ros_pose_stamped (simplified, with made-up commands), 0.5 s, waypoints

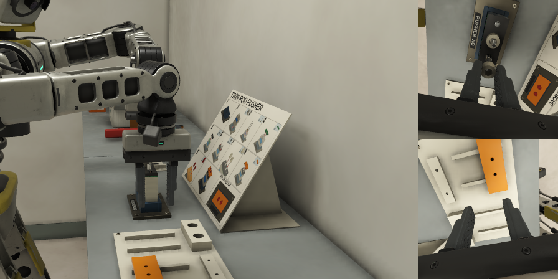R 322 -404 143, 0 0 -100, -100 1 0, 40. L 355 -88 155, 0 0 -100, 100 0 0, 19. Base. Camera 193 -1206 436, 26 94 -22, 97 -26 3
right_pose: {position: {x: 0.3216, y: -0.4038, z: 0.1426}, orientation: {x: -0.705, y: 0.709, z: -0.001, w: 0.001}}
right_gripper: {position: 0.0401}
left_pose: {position: {x: 0.3548, y: -0.0878, z: 0.1549}, orientation: {x: 0.707, y: 0.707, z: -0.001, w: 0.000}}
left_gripper: {position: 0.0191}
base: {forward: 0.0000, left: 0.0000, turn_left: 0.000}

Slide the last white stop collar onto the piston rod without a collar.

right_pose: {position: {x: 0.3215, y: -0.4038, z: 0.1428}, orientation: {x: -0.705, y: 0.709, z: 0.000, w: 0.001}}
left_pose: {position: {x: 0.3550, y: -0.0863, z: 0.1448}, orientation: {x: 0.707, y: 0.707, z: -0.001, w: 0.000}}
left_gripper: {position: 0.0157}
base: {forward: -0.0001, left: 0.0000, turn_left: 0.000}
